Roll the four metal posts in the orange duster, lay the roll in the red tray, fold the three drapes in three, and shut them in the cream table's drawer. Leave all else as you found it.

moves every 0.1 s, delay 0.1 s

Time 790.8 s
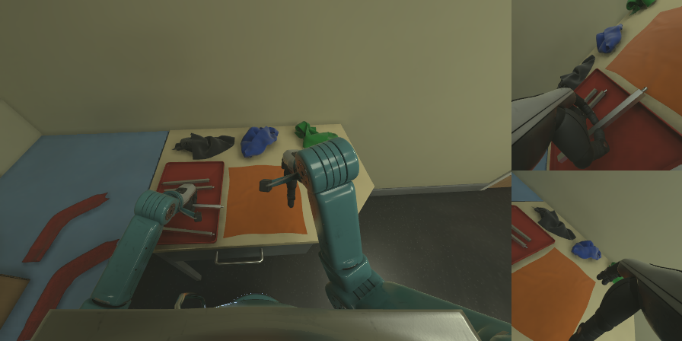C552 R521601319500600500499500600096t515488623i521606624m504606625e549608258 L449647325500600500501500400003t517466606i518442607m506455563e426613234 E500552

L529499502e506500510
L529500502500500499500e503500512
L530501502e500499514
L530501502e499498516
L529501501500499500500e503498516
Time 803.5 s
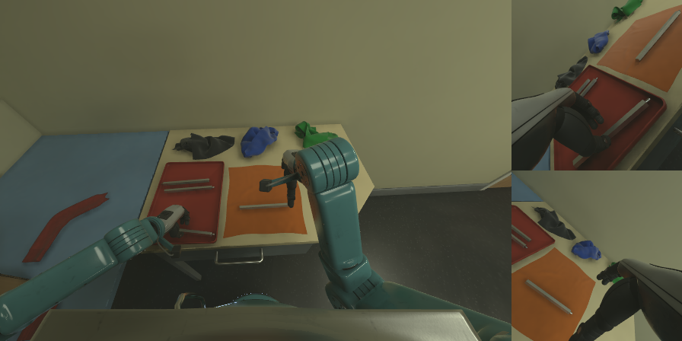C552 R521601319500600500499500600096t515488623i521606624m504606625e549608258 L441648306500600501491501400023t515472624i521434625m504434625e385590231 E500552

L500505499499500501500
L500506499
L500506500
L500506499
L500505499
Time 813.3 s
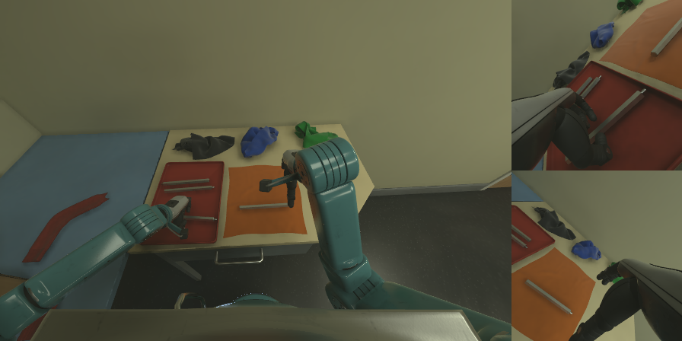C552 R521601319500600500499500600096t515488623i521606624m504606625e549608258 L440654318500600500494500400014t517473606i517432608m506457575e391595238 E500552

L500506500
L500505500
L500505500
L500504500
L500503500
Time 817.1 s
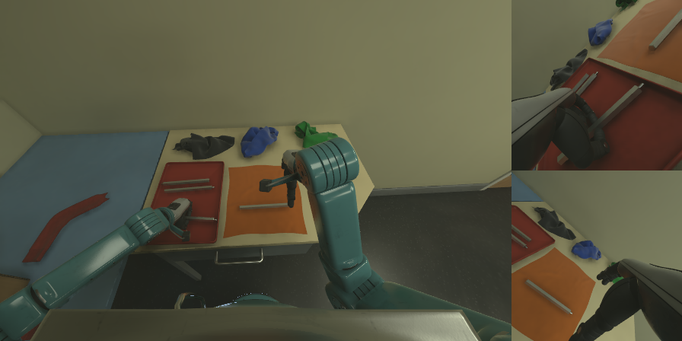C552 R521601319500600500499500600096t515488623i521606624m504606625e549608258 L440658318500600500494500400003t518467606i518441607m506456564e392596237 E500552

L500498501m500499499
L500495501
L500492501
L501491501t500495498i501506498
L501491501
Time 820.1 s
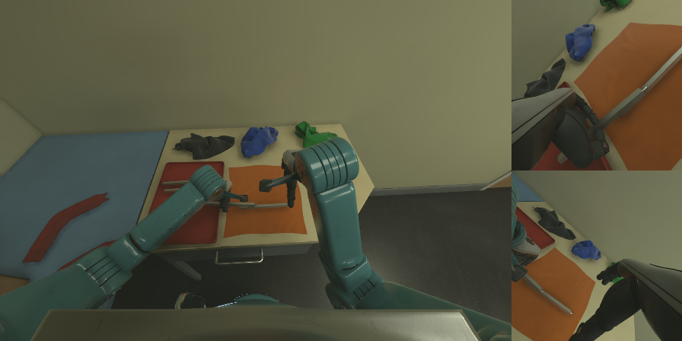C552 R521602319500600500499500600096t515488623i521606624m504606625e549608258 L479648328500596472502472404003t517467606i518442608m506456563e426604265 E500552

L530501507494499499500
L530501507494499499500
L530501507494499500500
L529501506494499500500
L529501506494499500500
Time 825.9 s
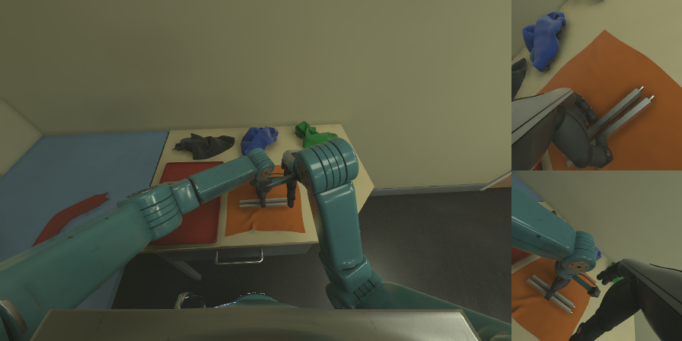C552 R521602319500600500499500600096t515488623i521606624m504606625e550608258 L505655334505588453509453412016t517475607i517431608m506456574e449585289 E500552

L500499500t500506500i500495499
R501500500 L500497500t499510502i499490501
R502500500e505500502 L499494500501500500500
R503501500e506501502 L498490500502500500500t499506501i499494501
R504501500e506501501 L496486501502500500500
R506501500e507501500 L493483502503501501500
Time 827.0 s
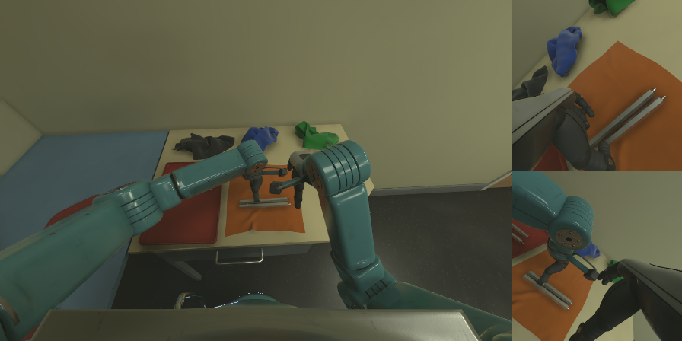C552 R527604319500600500499500600096t515488623i521606624m504606625e558609257 L495643337504593464509464407032t516486608i516421609m506456574e434584290 E500552

R515509497e522503494 L466497509505500501500
R515509498e528501495 L465498510506500500500
R516509498e530499495 L465498510506500500500
R516509497e527499493 L465498510506500501500
R516509497e520500490 L465498510506500501500
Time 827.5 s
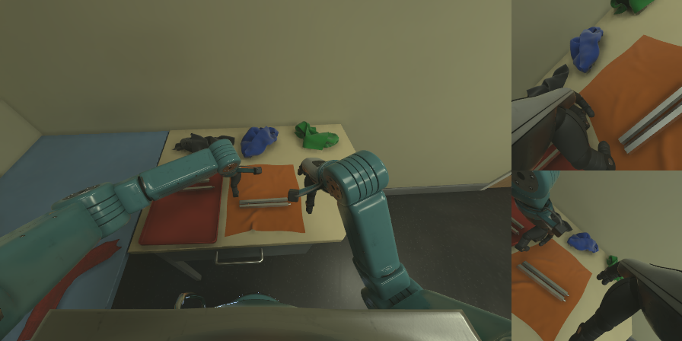C552 R535608318500600500499500600096t515488623i521606624m504606625e572610254 L479642342503596473510473404032t516486608i516421609m506456574e418583287 E500552

R516508498 L464498510506500501500
R516509498 L464498510506500501500
R516509498 L464499510506500500500
R516509498 L465499510506500500500
R516509497 L464498510506500501500
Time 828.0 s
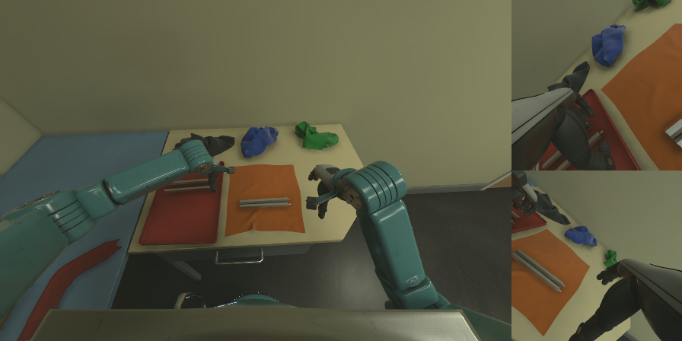C552 R544613316500600500499500600096t515488623i521606624m504606625e579610247 L457641348502599485510485402032t516486608i516421609m506456574e405581282 E500552

R516509497 L465498510506500501500
R516509498 L465498509506500500500e479491490
R515509498 L466498509506500500500
R514508498 L468498509505500500500
R512506498 L473500507504500501500
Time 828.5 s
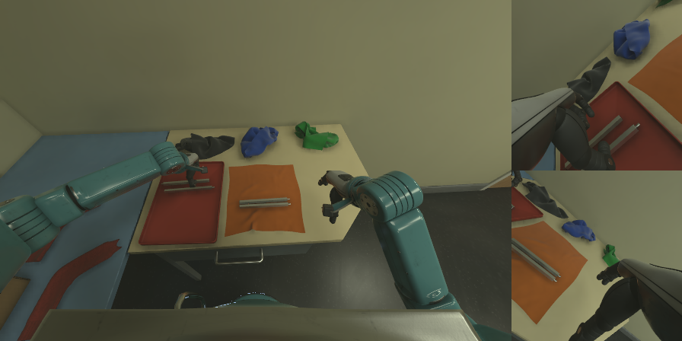C552 R552618316500600500499500600096t515488623i521606624m504606625e585609240 L441640353501600495510495401032t516486608i516421609m506456574e394577276 E500552

R509505499 L480499506504500501500
R506504499 L487499504
R503502499 L492500502
hold
L500500500501500500500
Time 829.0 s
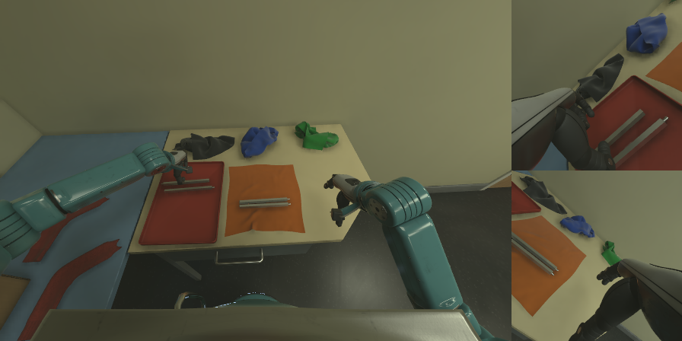C552 R555619315500600500499500600096t515488623i521606624m504606625e587609237 L432640355500600499510499400032t516486608i516421609m506456574e391576274 E500552

hold
hold
L500501499t499505507i499495507
L500502497t500508513i500490516
L501502494t498514515i500485515
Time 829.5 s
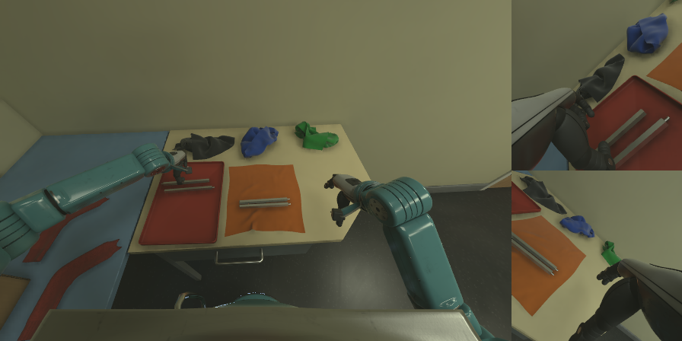C552 R555619315500600500499500600096t515488623i521606624m504606625e587609237 L433640354500600500510500400039t515490614i515415617m506456574e391576273 E500552

L501503491t500515510i500489509
L501504490t501511504i500494502
L501504490i500495500
L501504489t500503500
L501504489
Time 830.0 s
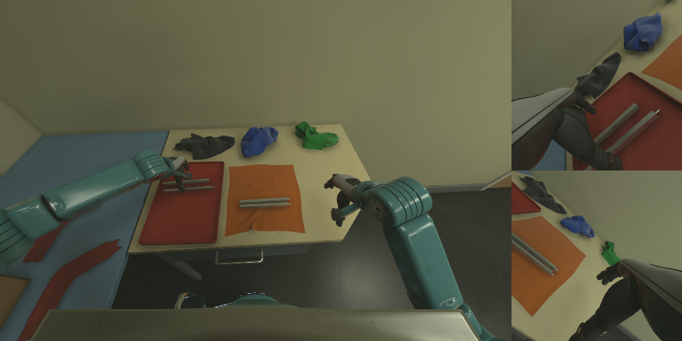C552 R555619315500600500499500600096t515488623i521606624m504606625e587609237 L433642350500600500510500400060t516504624i515401626m506456574e389577270 E500552

L501505489
L501505489
L501504490
L501504489
L501504489
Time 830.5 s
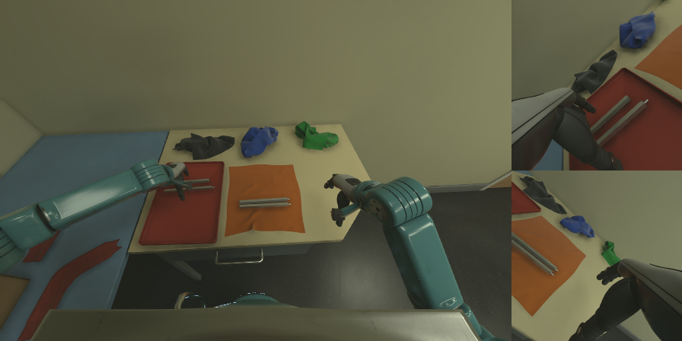C552 R555619315500600500499500600096t515488623i521606624m504606625e587609237 L434644344500600500510500400063t515506624i515400625m506456574e388578267 E500552

L501504490
L501504490500499500500
L501504490
L500503493
L500502495e498497500
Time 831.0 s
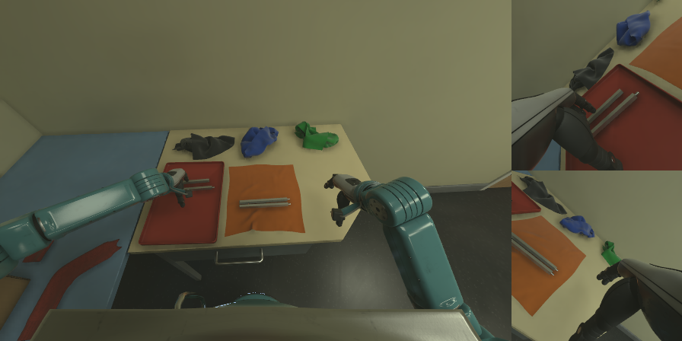C552 R555619315500600500499500600096t515488623i521606624m504606625e587609237 L434646339500600500511500401063t515506624i515400625m506456574e386579264 E500552

hold
hold
hold
L500501500
L500503501
L500504501
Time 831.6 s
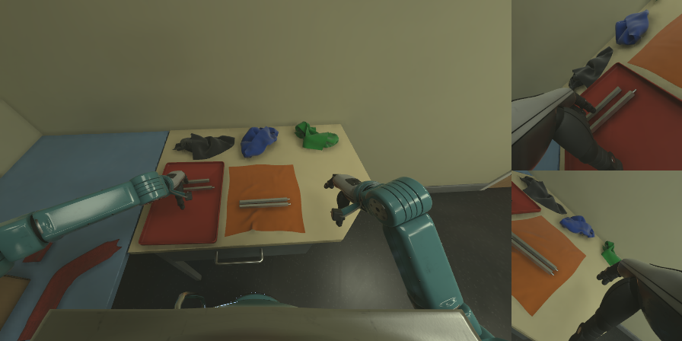C552 R555620315500600500499500600096t515488623i521606624m504606625e587609237 L434647338500600500511500401063t515506624i515400625m506456574e386579264 E500552

L501505500
L501506500499501500500
L500506501
L499505501
L500505500
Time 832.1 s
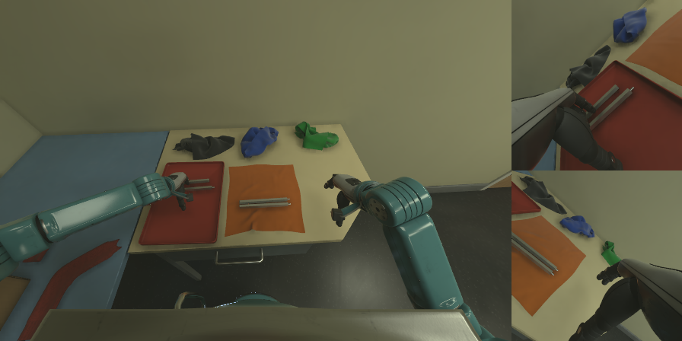C552 R555620315500600500499500600096t515488623i521606624m504606625e587609237 L435650338500600499510499400063t515506624i515400625m506456574e387580264 E500552

L500504500
L500503500
L500503500
L500503500
L500503500
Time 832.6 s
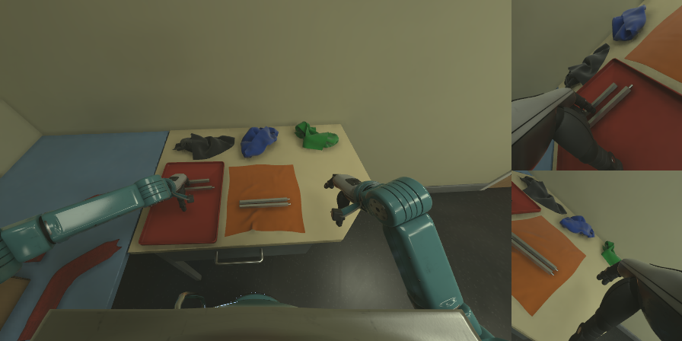C552 R555620315500600500499500600096t515488623i521606624m504606625e587609237 L435652338500600499510499400063t515506624i515400625m506456574e388581264 E500552

L500503500
L500502500
L500501500
hold
hold
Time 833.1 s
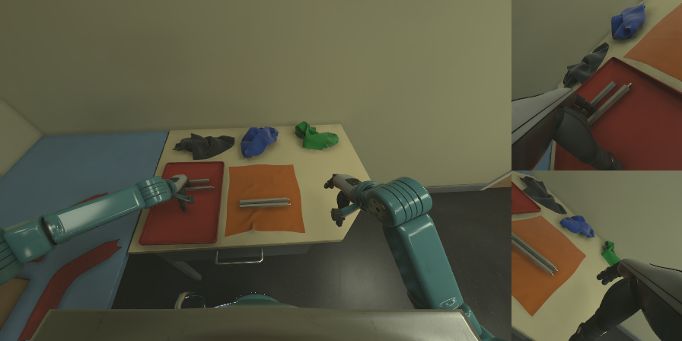C552 R555620315500600500499500600096t515488623i521606624m504606625e587609237 L435653338500600499510499400063t515506624i515400625m506456574e388581264 E500552

L500500499
L500500498
L500500496
L501500495
L501500494
L500500493
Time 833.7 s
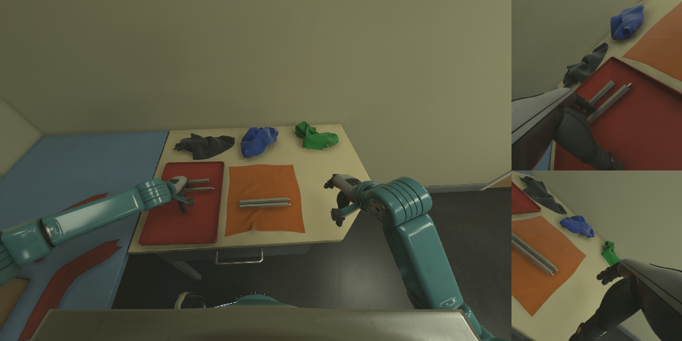C552 R555620315500600500499500600096t515488623i521606624m504606625e587609237 L435653336500600499510499400063t515506624i515400625m506456574e387581263 E500552

L500501492
L501501493
L501500493i500501500
L501500493
L501500493
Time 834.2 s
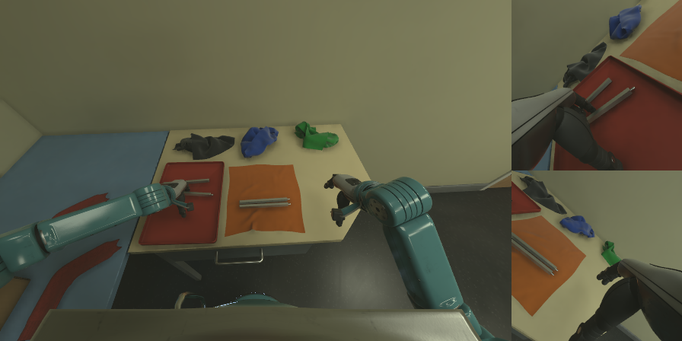C552 R555620315500600500499500600096t515488623i521606624m504606625e587609237 L435653332500600499510499400063t515506624i515400625m506456574e386581261 E500552

L500501494
L500501496
L500500497
hold
hold
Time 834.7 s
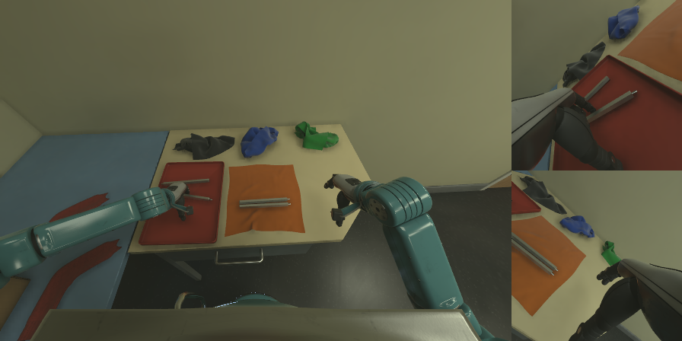C552 R555620315500600500499500600096t515488623i521606624m504606625e587609237 L435653330500600499510499400063t515506624i515400625m506456574e385581260 E500552

hold
L500500501t500494500i500506500
L500500502t500490500i500512497
L499500504t500488494i500512494
L499500505t500488489i500512488
L499499505t501488483i501512485
L500499505t501490486i501511488
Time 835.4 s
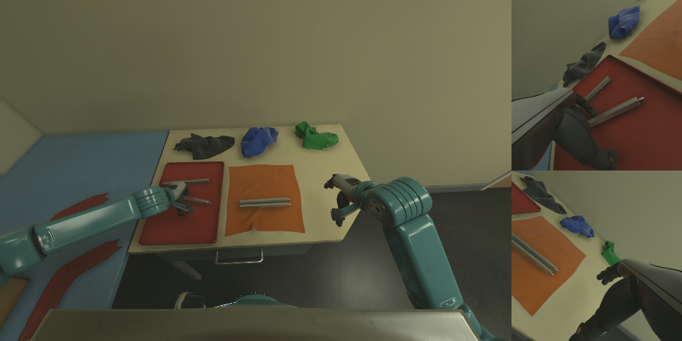C552 R555620315500600500499500600096t515488623i521606624m504606625e587609237 L435653332500600499510499400039t515491617i515417617m506456574e386581261 E500552

L500500505t501488492i501510494
L499500504t501489497i501509498
L499500504t501495499i501505500
L499500505501500500500t500499500i500504500
L499500505t500501500
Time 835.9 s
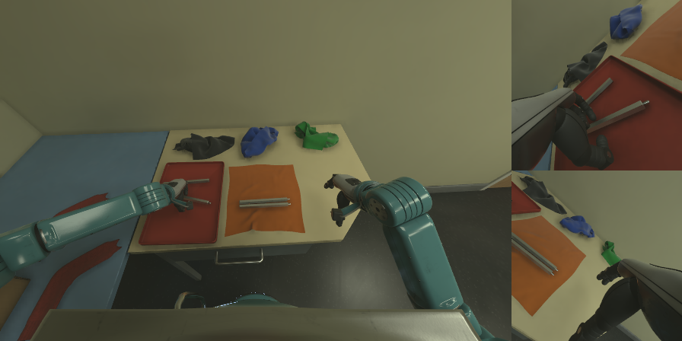C552 R555619315500600500499500600096t515488623i521606624m504606625e587609237 L435653334500600499510499400018t517477606i517431608m506456574e387581262 E500552

L499499505t499500500i500501500
L499499505t500498500
L499499505t500498499i500503499m500500499
L499500505t500498500i500501500m500500501
L499500505i500501499m500500501
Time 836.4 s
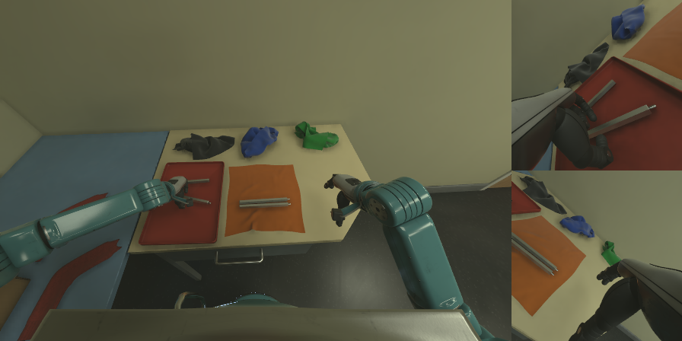C552 R555620315500600500499500600096t515488623i521606624m504606625e587609237 L434653337500600500510500400015t517475606i517434607m506456574e387581263 E500552

L499500505t501498500i500499500m500500501
L500499504
L500500503
L499500503
hold
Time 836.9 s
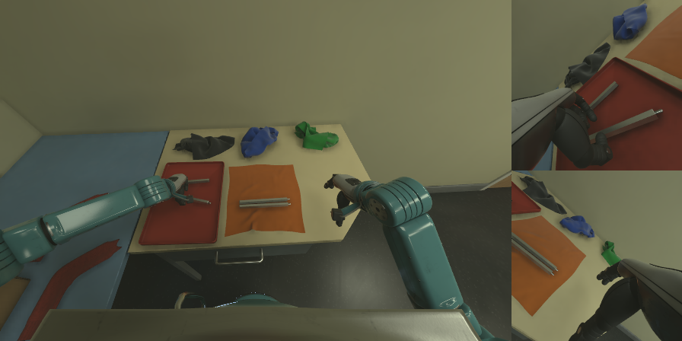C552 R555620315500600500499500600096t515488623i521606624m504606625e587609237 L434653339500600500510500400014t518473606i517433607m506457575e388581264 E500552

hold
hold
L500500499500502500500
L500501499500504500500
L499501499500507500500
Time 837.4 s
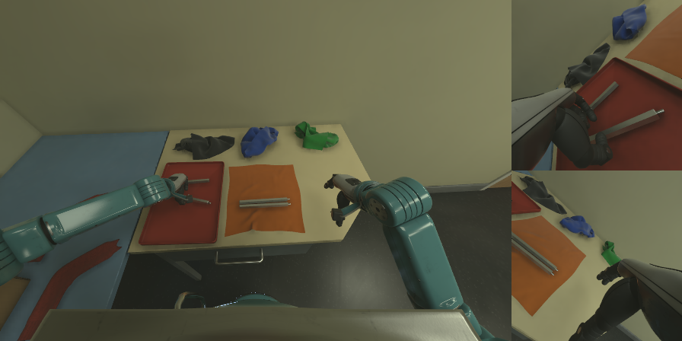C552 R555620315500600500499500600096t515488623i521606624m504606625e587609237 L434653339500600500507500400014t518473606i517433607m506457575e388581264 E500552

L498502499500510500500
L498502499500511500500
L499501498500511500500
L499501498500511500500e494491502
L498502498500511500500
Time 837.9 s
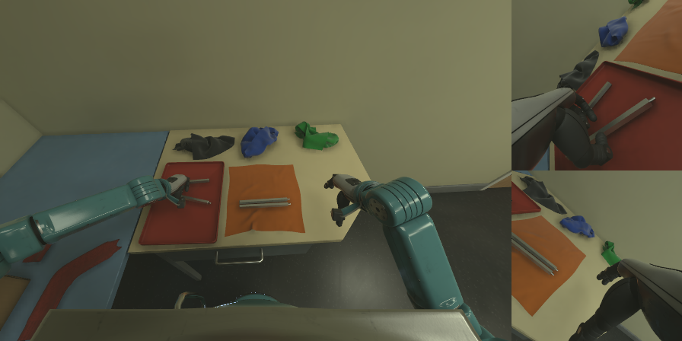C552 R555619315500600500499500600096t515488623i521606624m504606625e587609237 L433653338500600500488500401014t518473606i517433607m506457575e385577263 E500552

L498502500500509500500
L499501499500506499500
L500500500500503499500
L500500500500501500500
hold
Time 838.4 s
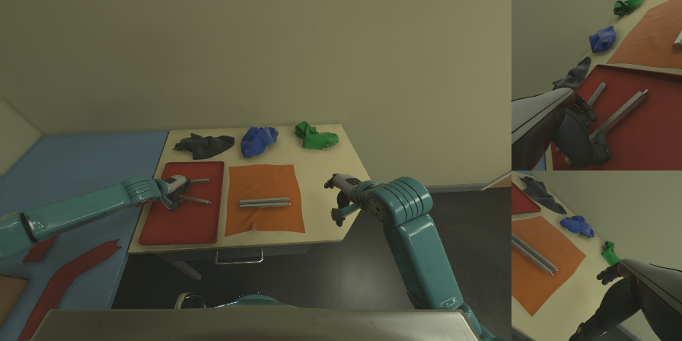C552 R555619315500600500499500600096t515488623i521606624m504606625e587609237 L432654338500600500478500402014t518473606i517433607m506457575e384575264 E500552

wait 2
L500502500
L500504500
L500505500
L499505500
L499505500500501500500
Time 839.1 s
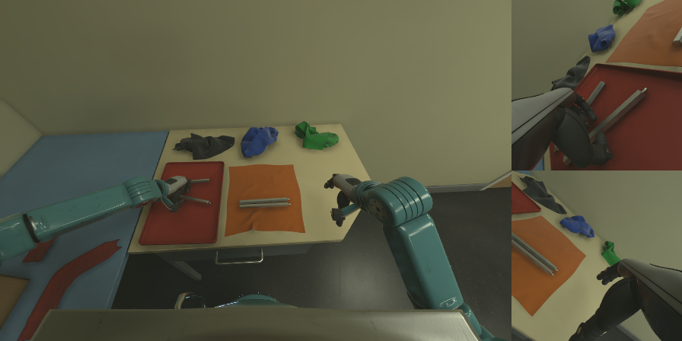C552 R555619315500600500499500600096t515488623i521606624m504606625e587609237 L432656338500600500478500402014t518473606i517433607m506457575e384576264 E500552

L500504500
L500503500
L500503500
L500503500
hold
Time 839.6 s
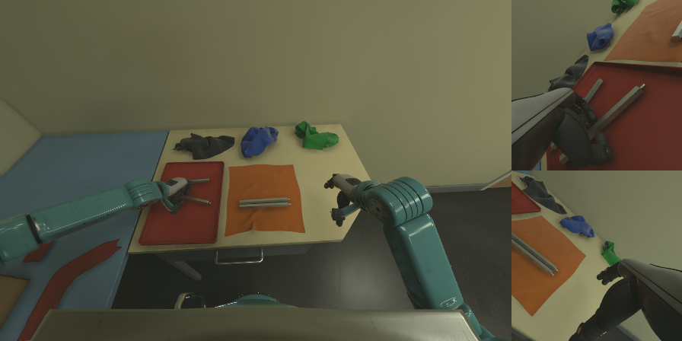C552 R555619315500600500499500600096t515488623i521606624m504606625e587609237 L432657338500600500477500403014t518473606i517433607m506457575e385577264 E500552

L500502500
L501503500
hold
L500500500
hold
hold
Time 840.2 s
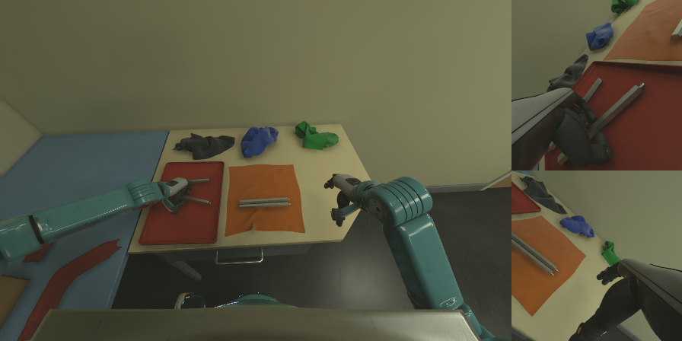C552 R555619315500600500499500600096t515488623i521606624m504606625e587609237 L432658338500600500477500403013t518473606i518433607m506457575e385577264 E500552

Li500499501
hold
Li499499501
L500500499t500498500i500502501
Lt500495500i500505500
hold
L500501500i501505500
Li501505500
Lt500499500i501505500
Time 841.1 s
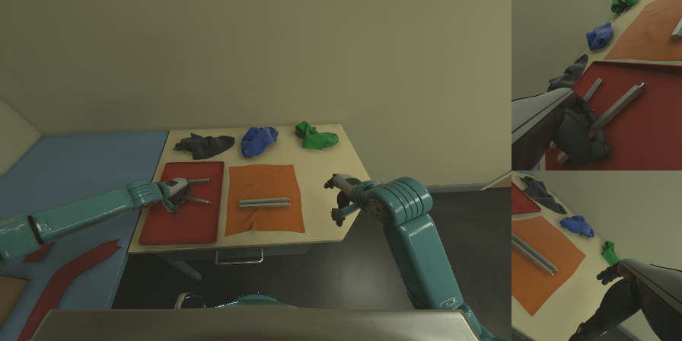C552 R555619315500600500499500600096t515488623i521606624m504606625e587609237 L432658338500600500477500403006t518469606i518438608m506457575e385577264 E500552

Lt500502500i499500500
Lt500500499i500501499m500500499
Lt500497498i500503498m500500497
L500501500i501505498
Lm500500497
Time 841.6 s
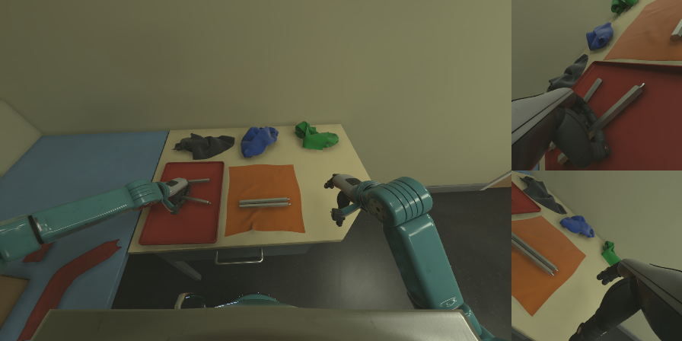C552 R555619315500600500499500600096t515488623i521606624m504606625e587609237 L432658338500600500477500403004t518468605i518441607m506456572e385577264 E500552

L500501500t501496499i501506498m500500497
Lm500500497
Lm500500497
Lt500496498m500500497
hold
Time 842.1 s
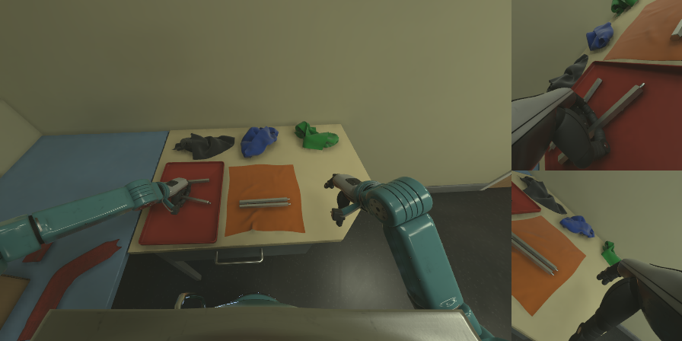C552 R555619315500600500499500600096t515488623i521606624m504606625e587609237 L432658338500600500477500403003t518467606i518441607m506456568e385577264 E500552

Lm500500497
hold
Lm500500497
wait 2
L500499500m500499499
L500497500
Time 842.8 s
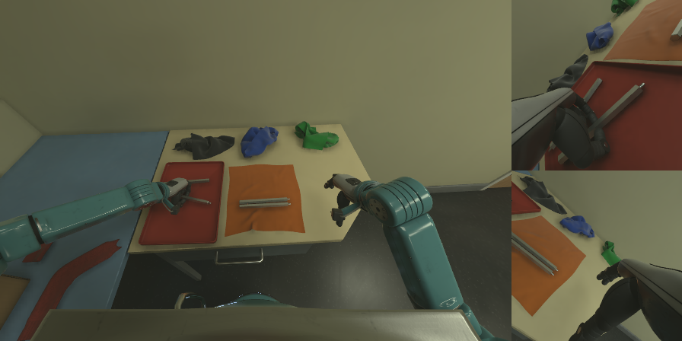C552 R555619315500600500499500600096t515488623i521606624m504606625e587609237 L432658338500600500477500403003t518467606i518441607m506456564e385577264 E500552

L501495500
L501492500
L500491500
L500490501
L500490501
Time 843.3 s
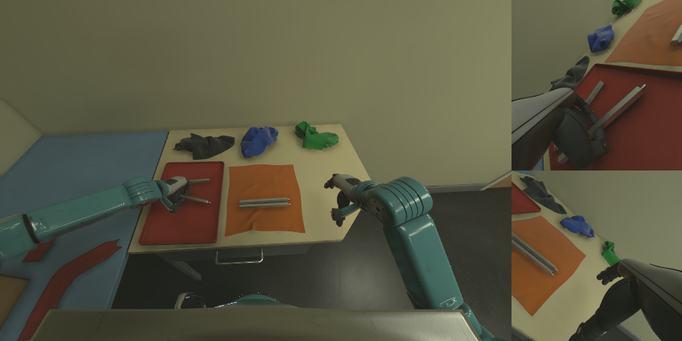C552 R555619315500600500499500600096t515488623i521606624m504606625e587609237 L433653338500600500477500403003t518466606i518441607m506455563e384576264 E500552

L500491500t500496498i501506497
L501492499
L501492500
L500493500
L500495500
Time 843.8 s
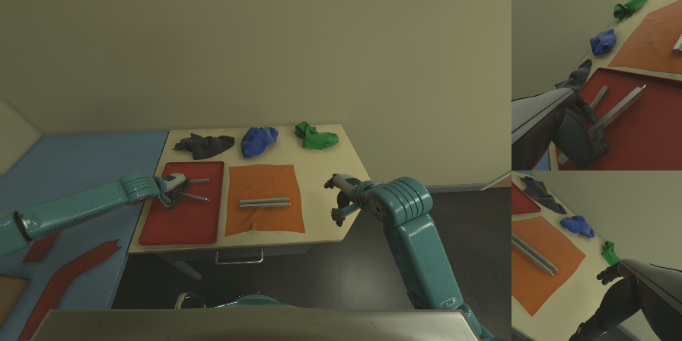C552 R555619315500600500499500600096t515488623i521606624m504606625e587609237 L433649338500600500477500403003t518466606i518442607m506455563e382574263 E500552

L500497500
hold
hold
hold
L502500500499499500500
L506499501
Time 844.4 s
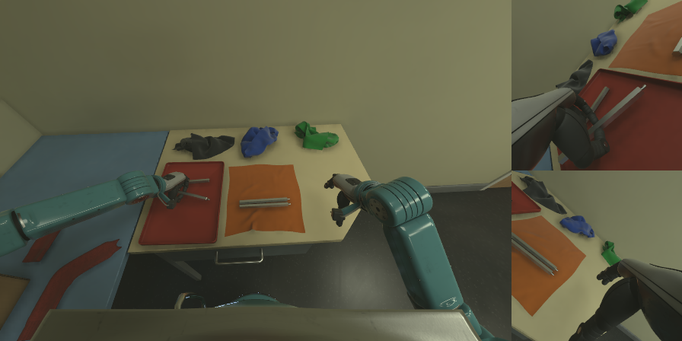C552 R555619315500600500499500600096t515488623i521606624m504606625e587609237 L433649338500600500478500403003t518466606i518442607m506455563e382574264 E500552

L511498501498498500500
L516498501497497501500
L522498501496497501500
L526497501496496501500
L529497502495495501500
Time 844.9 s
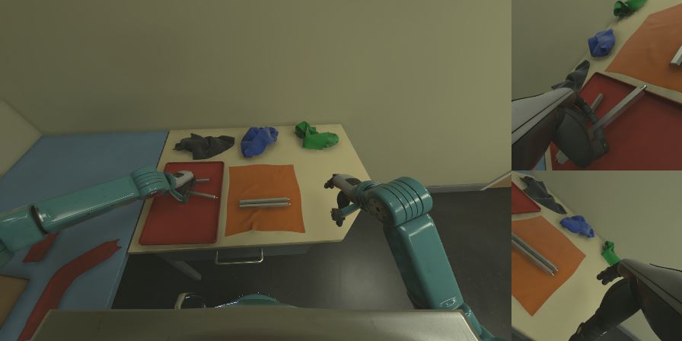C552 R555619315500600500499500600096t515488623i521606624m504606625e587609237 L442648338499600494483494402003t518466606i518442607m506455563e388577269 E500552

L530498502495495501500
L530499502495496501500e522506519
L529499501495497501500
L530500501495497501500
L530501501495497501500
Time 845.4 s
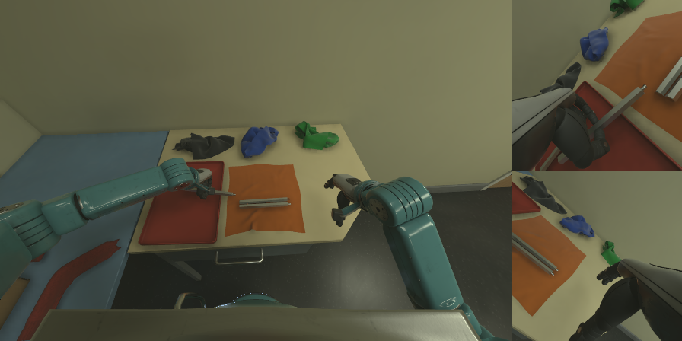C552 R555619315500600500499500600096t515488623i521606624m504606625e587609237 L460648339498599483491483402003t518466606i518442607m506455563e400581278 E500552

L530501501494497500500
L529501501494496500500
L529502501495496500500
L530502501495497501500
L530501501495497501500
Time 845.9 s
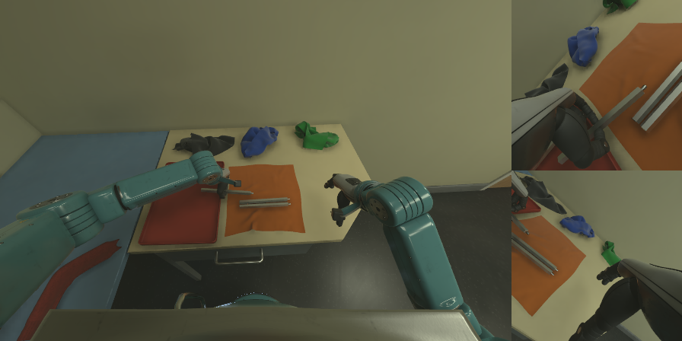C552 R555619315500600500499500600096t515488623i521606624m504606625e587609237 L474648339499597474497474403003t518466606i518442607m506455563e415584285 E500552

L530501501495497500500e530499512
L529502501495497500500
L529502501495497500500
L530501501495497500500
L530501501495497500500
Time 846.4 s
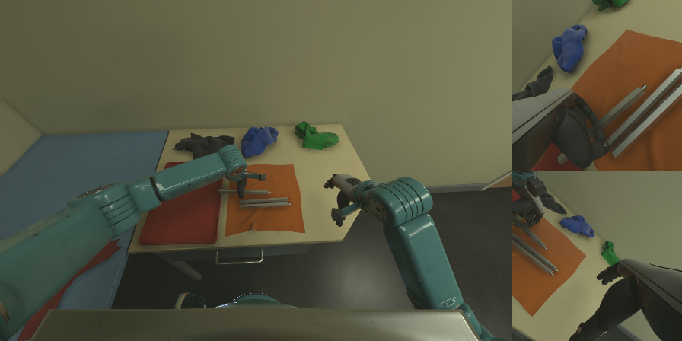C552 R555619315500600500499500600096t515488623i521606624m504606625e587609237 L490649340501594465502465406003t518466606i518442607m506455563e432584290 E500552

L529502501495497500500
L527502501496497500500
L523501501496497499500
L518500500497498499500
L512500500498499500500e515493502
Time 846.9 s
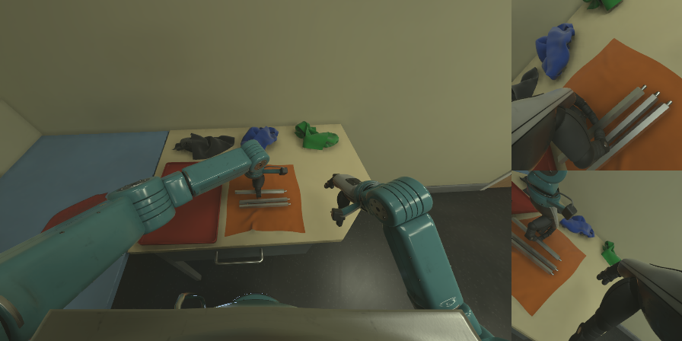C552 R555619315500600500499500600096t515488623i521606624m504606625e587609237 L504650340503590457507456410003t518466606i518442607m506455563e448582292 E500552

L508500500499499500500e510493503
Le504496502
L501500501
hold
L500500500
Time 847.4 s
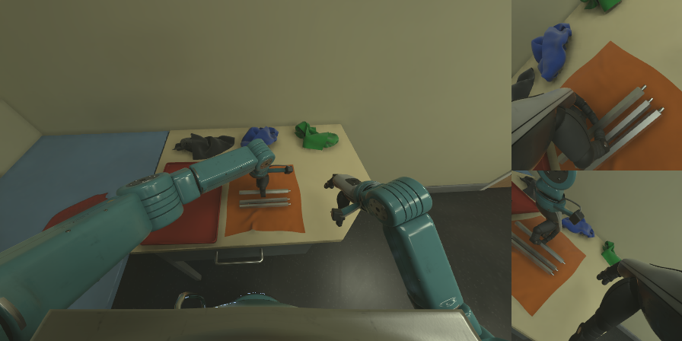C552 R555619315500600500499500600096t515488623i521606624m504606625e587609237 L505650340504590456507456411003t518466606i518442607m506455563e451580293 E500552

hold
L500501500
L500502500e500498502
L500503500e500497503
L499505500e501497502
L500506500e502498501
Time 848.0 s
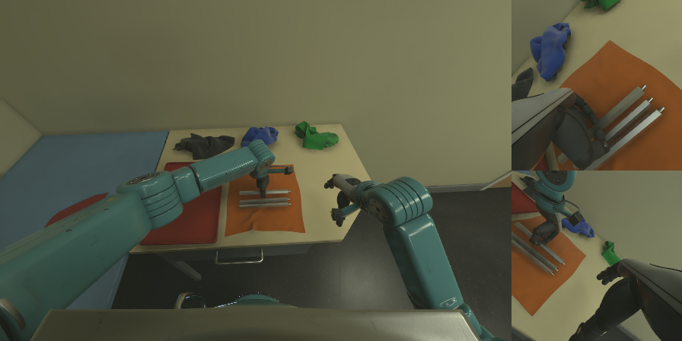C552 R555619315500600500499500600096t515488623i521606624m504606625e587609237 L505652340504590456507456411003t518466606i518442607m506455563e451579293 E500552

L500506501e502498501
L500505500e502498501
L500505500e502498501
L500504500
L500503500
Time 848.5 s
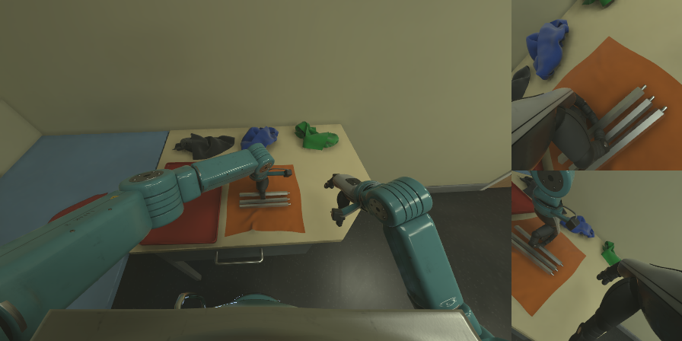C552 R555619315500600500499500600096t515488623i521606624m504606625e587609237 L505655340504590456507456411003t518466606i518442607m506455563e452578294 E500552

hold
L500500500
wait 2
L500499500t500498499i501503499
L500498500t499500500i500501500
L500497500t500501500i500499500
L500497500t500502500i500498499
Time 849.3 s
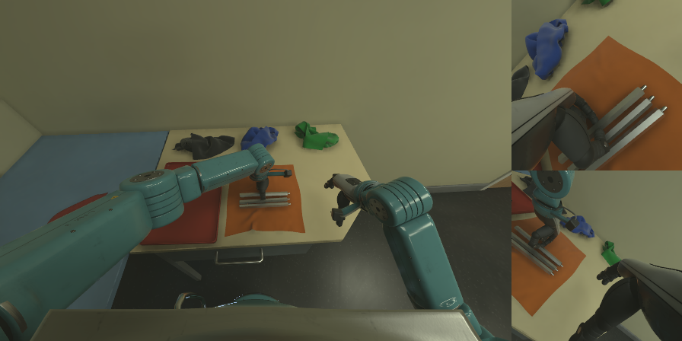C552 R555619315500600500499500600096t515488623i521606624m504606625e587609237 L505654340504590456507456411004t518467606i518441608m506455563e452578294 E500552

Lt501503501i500498499
L500498500t500504500i499495500m500500502
Lt500506501i499493500m500501506
Lt499504500m500502507
Lm500501507
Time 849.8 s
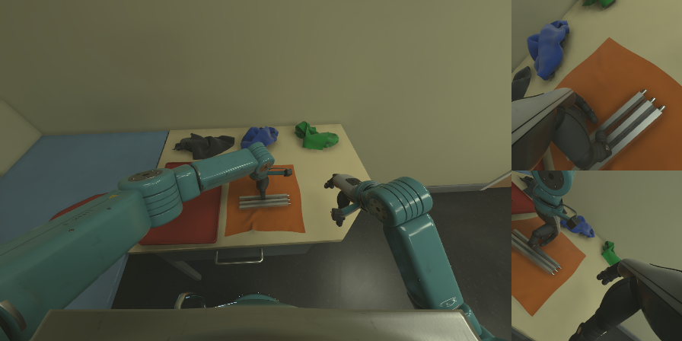C552 R555619315500600500499500600096t515488623i521606624m504606625e587609237 L505653340504590456507456410012t518472607i518435607m506456567e451578294 E500552

Lm500500505
Lm500499504
L500498500
L500496500501500500500
L498492501502499500500
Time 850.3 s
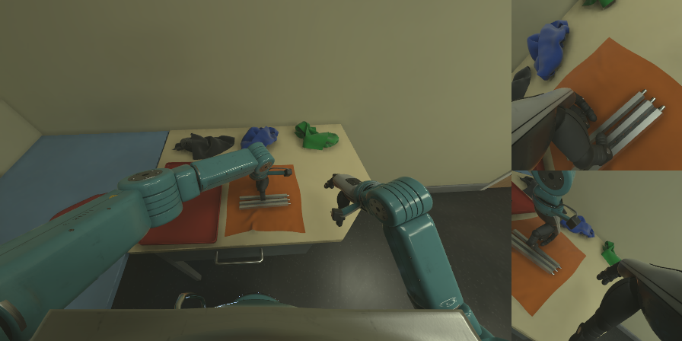C552 R555619315500600500499500600096t515488623i521606624m504606625e587609237 L505653340504590456507456410014t517474607i517433607m506456574e451578294 E500552

L496489500503499500500
L494486501503500501500
L492484502503500501500
L487485503504500500500
L481489503505500500500
